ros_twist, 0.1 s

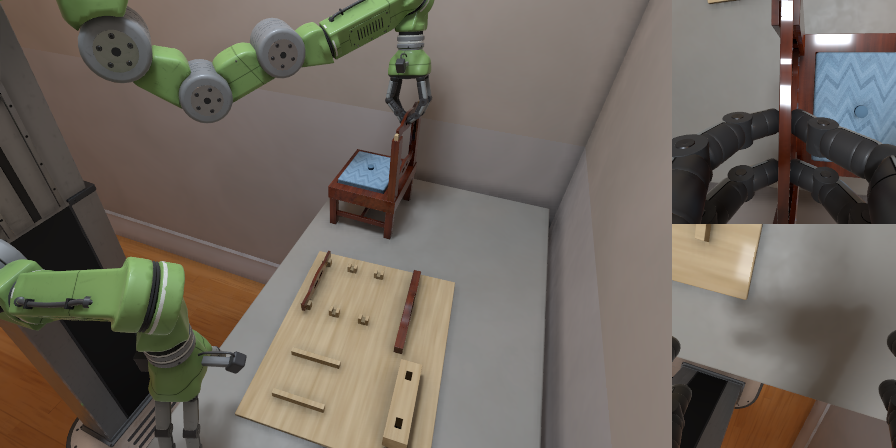R 441 -150 128, 0 1 -100, 39 -92 -1, 126, tips 18 -74 147, 18 74 147, -18 74 147, -18 -74 147. L 532 566 301, 14 -20 -97, -99 -1 -14, 0, tips 18 8 145, 18 -8 145, -18 -8 144, -18 8 145. Base. Camera 753 -339 735, -32 70 -64, 91 41 0

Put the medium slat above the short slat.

right_twist: {linear: {x: 0.000, y: 0.000, z: 0.000}, angular: {x: 0.00, y: 0.00, z: 0.00}}
right_gripper: {position: 0.126}
right_thumb: {thumb_x: 0.000, thumb_y: 0.000, thumb_z: 0.000}
right_index: {index_x: 0.000, index_y: 0.000, index_z: 0.000}
right_middle: {middle_x: 0.000, middle_y: 0.000, middle_z: 0.000}
right_ring: {ring_x: 0.000, ring_y: 0.000, ring_z: 0.000}
left_twist: {linear: {x: 0.010, y: -0.008, z: -0.002}, angular: {x: -0.04, y: 0.33, z: 0.01}}
left_gripper: {position: 0.000}
left_thumb: {thumb_x: 0.000, thumb_y: 0.000, thumb_z: 0.000}
left_index: {index_x: 0.000, index_y: 0.000, index_z: 0.000}
left_middle: {middle_x: 0.000, middle_y: 0.000, middle_z: 0.000}
left_ring: {ring_x: 0.000, ring_y: 0.000, ring_z: 0.000}
cmd_vel: {linear: {x: 0.000, y: 0.000}, angular: {z: 0.00}}
